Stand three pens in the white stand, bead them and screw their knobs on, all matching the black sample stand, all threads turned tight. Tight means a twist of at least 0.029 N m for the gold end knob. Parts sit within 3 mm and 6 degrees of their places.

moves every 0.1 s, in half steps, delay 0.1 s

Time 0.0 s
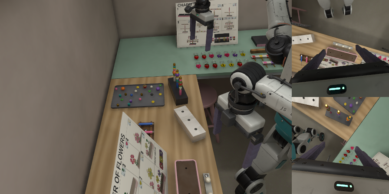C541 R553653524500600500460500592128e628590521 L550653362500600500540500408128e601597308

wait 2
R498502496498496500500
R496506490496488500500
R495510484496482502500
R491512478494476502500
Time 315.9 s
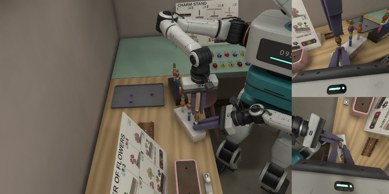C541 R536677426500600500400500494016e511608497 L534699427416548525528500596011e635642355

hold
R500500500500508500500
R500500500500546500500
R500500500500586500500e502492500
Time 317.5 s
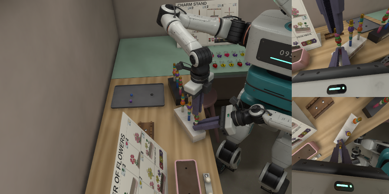C541 R536677426500600501583499556012e512601497 L534699427416548525528500596011e635642355

R500500498498608502500e506484500
R500500498498608502500
R500500498500608500500
R500500498500608500500e504488498
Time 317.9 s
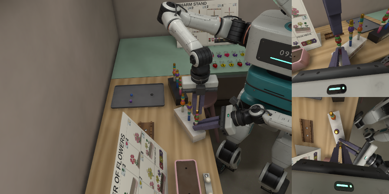C541 R536677426500600501597500477012e513598497 L534699426416548525528499596011e635642355

R500500498500608502500
R500500498500608502500e506482500
R500500498498608500500
R498500500498608500500
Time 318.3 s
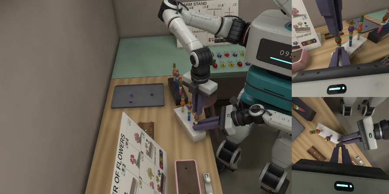C541 R536677426500600500550500413012e515595496 L534699427416548525528499596011e635642355

R498500500500608500500e508482498
R498500500500608502500
R500500498500606502500
R500500498500606500500e510480496
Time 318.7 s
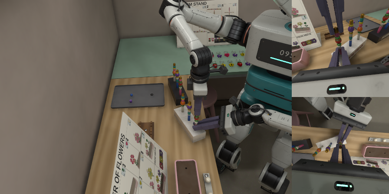C541 R536677426500600500480500402012e516592496 L534699427416548525528500596011e635642355

R498500500500608500500
R498500500500602502500
R500500500500562500500
R500500500500522500500
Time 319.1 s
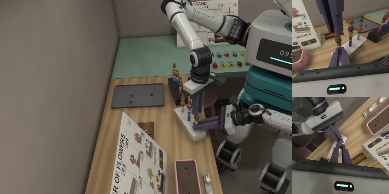C541 R536677426500600500417500444012e518588496 L534699427416548525528500596011e635642355

hold
hold
R500500500500498500510
R500500500500498500509
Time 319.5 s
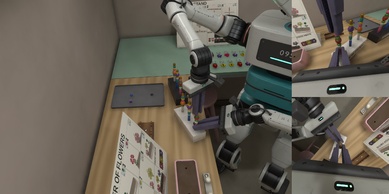C541 R536677426500600500416500445012e518588496 L534699427416548525528500596011e635642355

hold
hold
hold
hold
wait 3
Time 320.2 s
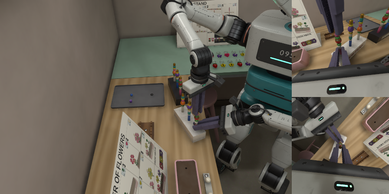C541 R536677426500600500417500445021e518588496 L534699427416548525528500596011e635642355

hold
R500500500500494500500
R500500500500456500500
R500500500500414500500
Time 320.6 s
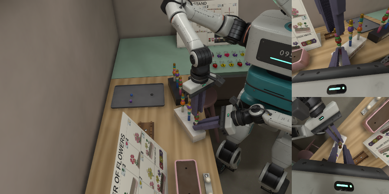C541 R536677426500600500420500440021e518588496 L534699427416548525528500596011e635642355

R500500500500396500500e492514502
R500500500500392500500
R500500500500392500500
R500500500500392500500
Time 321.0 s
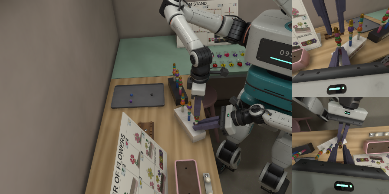C541 R536677426500600500486500401021e516592496 L534699427416548525528500596011e635642355

R500500500500392500500e494514502
R500502500500392500500
R500500500500392500500
R500500500500392500500e496512502
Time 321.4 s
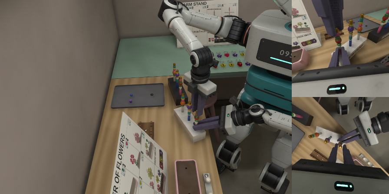C541 R536677426500600500571500429021e514597496 L534699427416548525528500596011e635642355

R500500500500392500500
R500500500500392498500
R500500500500392498500e496510502
R500500500500392500500
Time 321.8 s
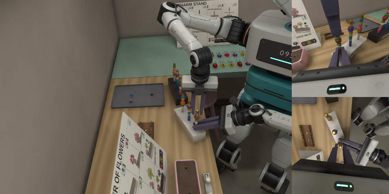C541 R536677426500600500600500504021e513599497 L534699427416548525528500596011e635642355

R500500500500392500500
R500500500500392500500
R500500500500392500500e498506500
R500500500500392500500
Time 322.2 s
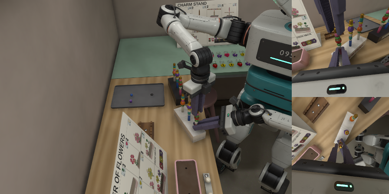C541 R536677426500600500565500576021e512602497 L534699427416548525528500596011e635642355

R500500500500392500500
R500502500500392500500
R500500500500392500500e498508498
R500500500500392500500
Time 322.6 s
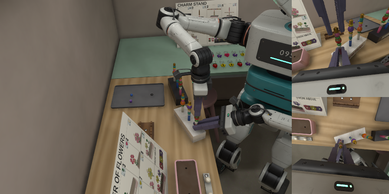C541 R536677426500600500488500599021e511604497 L534699427416548525528500596011e635642355

R500500500500392500500
R500500500502392500500e498506498
R500500500502392500500
R500500500500392500500
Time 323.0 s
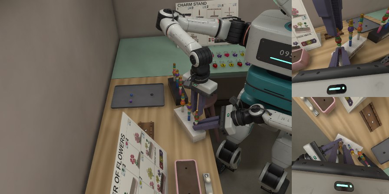C541 R536677426500600500426500567021e511606497 L534699427416548525528500596011e635642355

R500500500500394500500e498508500
R500500500500400500500
R500500500500438500500
R498500500500478500500
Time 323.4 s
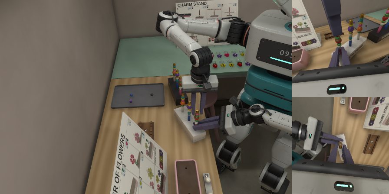C541 R536677426500600500400500496021e510608497 L534699427416548525528500596011e635642355

hold
R500500500
R502500500500502500479
hold
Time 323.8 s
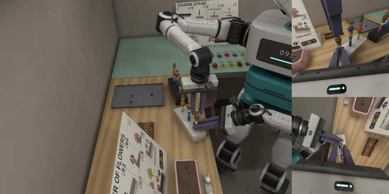C541 R536677426500600500400500494021e510608497 L534699427416548525528500596011e635642355

R500500500
hold
R500500500500508500500
R500500500500546500500
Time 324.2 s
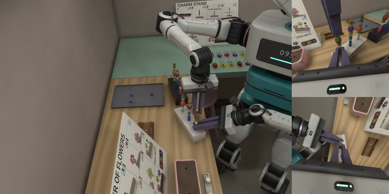C541 R536677426500600500400500497012e510608497 L534699427416548525528500596011e635642355

R500500500500586500500e502490502
R500500500500604500500
R500500500500606500500e504486498
R500500500500608500500
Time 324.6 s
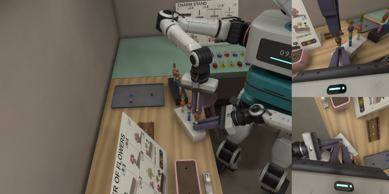C541 R536677426500600500423500564012e511606497 L534699427416548525528500596011e635642355

R500500500500608500500
R500500500500608500500
R500500498500608500500e504484500
R500500498500608500500
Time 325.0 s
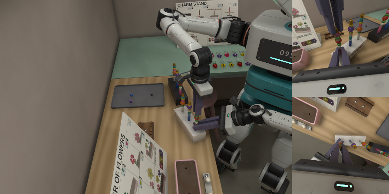C541 R536677426500600500484500599012e511605497 L534699427416548525528500596011e635642355

R502500498500608500500
R500500500498608500500
R500500500498608500500e504488502
R500500498500608500500
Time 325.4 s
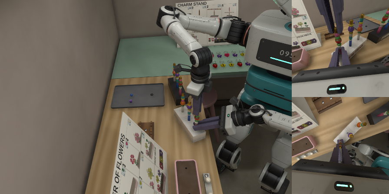C541 R536677426500600500570500572012e512602497 L534699427416548525528500596011e635642355

R500500498500608500500
R500500498498608502500e506486498
R500500498498608502500
R500500498500608500500
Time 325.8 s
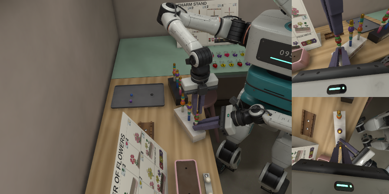C541 R536677426500600500600500498012e513599497 L534699426416548525528500596011e635642355

R500500498500608500500e504486502
R500500498498608502500
R500500498498608502500
R498500498500608500500e506484498
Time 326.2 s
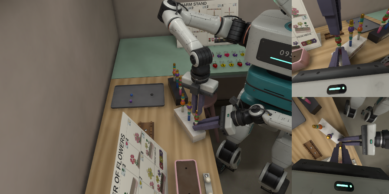C541 R536677426500600500574500432012e514597497 L534699426416548525528500596011e635642355

R498500500500608500500
R498500500500608502500
R500500500500608502500e508482498
R500500498500608500500
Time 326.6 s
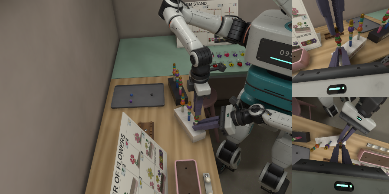C541 R536677426500600500501500400012e515594496 L533699427416548525528500596011e635642355

R500500498500608500500
R498500500500608500500e510478496
R498500500500600500500
R500500500500562502500
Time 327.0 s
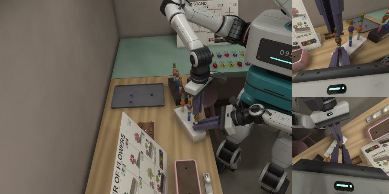C541 R536677426500600500428501431012e517589496 L534699427416548525528500596011e635642355

hold
R500500500500502500500
hold
R498500500500500500510
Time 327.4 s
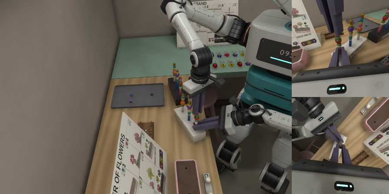C541 R536677426500600500416500445012e518588495 L534699427416548525528500596011e635642355

R498500500500500500509
hold
R500500500
R502500500500492500500
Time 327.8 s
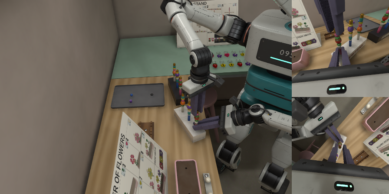C541 R536677426500600500416500445021e518588495 L534699427416548525528500596011e635642355

R502500500500454500500
R500500500500414500500
R500500500500396500500
R500500500500392500500e494514504
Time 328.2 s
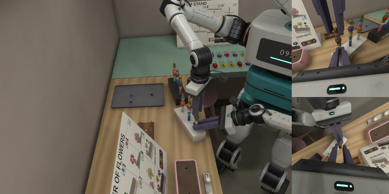C541 R536677426500600501448500415021e517590496 L534699427416548525528500596011e635642355

R500500500500392500500
R500500500500392500500
R500500500500392500500
R500500500500392500500e494512504
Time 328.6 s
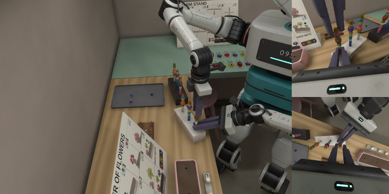C541 R536677426500600500527500404021e515594496 L534699427416548525528500596011e635642355

R500500500500392500500
R500500500500392500500
R500500500500392498500e496512504
R500500500500392498500
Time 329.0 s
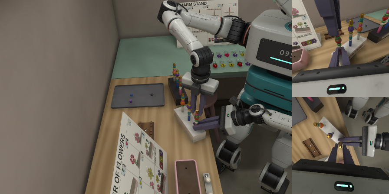C541 R536677426500600500589500454021e514597496 L534699427416548525528500596011e635642355

R500500500500392500500
R500502500500392500500
R500500500500392500500e496510500
R500500500500394500500
